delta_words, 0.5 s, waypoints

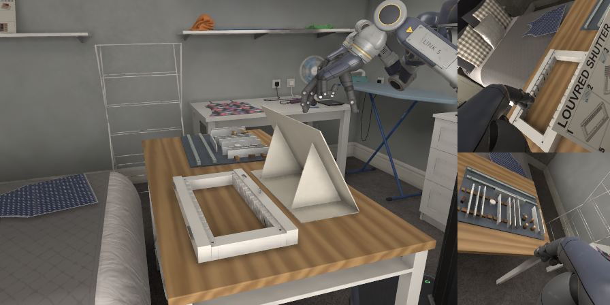R 474 161 1569, 0 100 1, -96 -1 29, 96, tips 15 -12 123, 21 106 124, 4 106 125, -13 107 122, -28 104 102. L 253 164 842, 0 100 0, 96 0 -29, 96, tips 15 12 123, 23 -106 124, 6 -106 125, -10 -40 67, -21 -39 60. Base. Camera 490, -1 31 95, 100 2 0

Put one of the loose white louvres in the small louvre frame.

R left 2 down 2 away 3 tipaway 0t500500500 L left 2 away 3 tipaway 0t500500500i500500500m500500500r500500500l500500500 B602435500
